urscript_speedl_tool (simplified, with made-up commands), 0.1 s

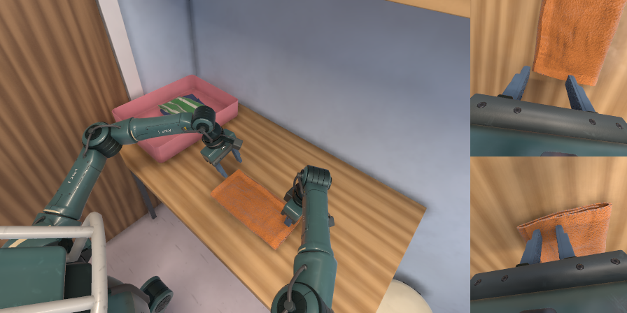R 183 680 390, -8 99 6, -69 -1 -72, 24. L -2 624 551, 36 93 2, -67 28 -69, 61. Base. Camera 1475, 1 72 69, 100 -2 0

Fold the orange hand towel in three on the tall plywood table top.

right: speedl(in_tool([-0.001, -0.004, 0.001, 0.00, 0.00, 0.00]), a=5)
right: rq_move(198)
left: speedl(in_tool([0.000, 0.000, 0.000, 0.00, 0.00, 0.00]), a=5)
left: rq_move(113)
set_base([0.000, 0.000, 0.00])
